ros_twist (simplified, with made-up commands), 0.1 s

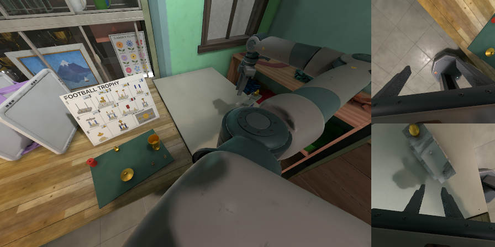R 198 -784 254, -1 -1 -100, -47 88 -1, 45. L 410 364 395, 0 0 -100, 37 -93 0, 128. Base. Head -55 50. Camera 96 -65 707, 37 -53 -76, -82 -57 0

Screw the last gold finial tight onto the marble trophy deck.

right_twist: {linear: {x: 0.148, y: 0.219, z: -0.038}, angular: {x: 0.00, y: 0.02, z: 0.58}}
right_gripper: {position: 0.045}
left_twist: {linear: {x: 0.000, y: 0.000, z: 0.000}, angular: {x: 0.00, y: 0.00, z: 0.00}}
left_gripper: {position: 0.128}
cmd_vel: {linear: {x: 0.000, y: 0.000}, angular: {z: 0.00}}
head: {pan: 0.00, tilt: 0.00}
